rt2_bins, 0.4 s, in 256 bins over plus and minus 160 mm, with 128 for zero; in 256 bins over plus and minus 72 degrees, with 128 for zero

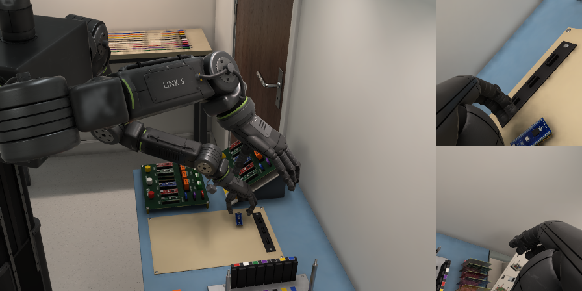R 560 -101 502, 0 0 -100, 100 0 0, 81, tips 13 -10 103, 18 89 104, 3 90 105, -11 90 102, -24 88 86. L 449 341 41, 0 0 -100, -96 -27 0, 39, tips 12 -13 104, 20 -65 105, 5 -65 105, -8 -34 55, -18 -33 50. Base. Camera 640 -829 1020, -19 82 -54, 97 24 3

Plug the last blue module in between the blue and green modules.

0 128 128 128 128 128 128 0 128 128 128 128 128 128 128 128 128 128 128 128 128 128 128 128 127 110 128 128 127 164 128 123 128 128 132 128 128 134 128 128 128 128 128 128 128 128 128 128
